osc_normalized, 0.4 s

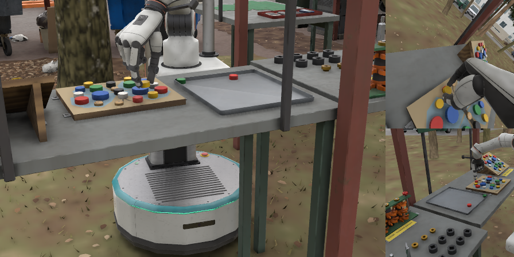R 713 -267 83, 0 1 -100, 58 -81 -1, 11, tips 22 45 176, 22 92 178, 10 64 89, -14 60 80, -31 60 72. Camera 2175 -516 483, -90 24 -35, 26 97 -1

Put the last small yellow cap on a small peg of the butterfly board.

[0.000, -0.585, -0.030, 0.002, -0.004, -0.202, 1.00, 0.000, 0.000, 0.000, 0.000, 0.000, 0.000, 0.000, 0.000, 0.000, 0.000, 0.000, 0.000, 0.000, 0.000, 0.000]
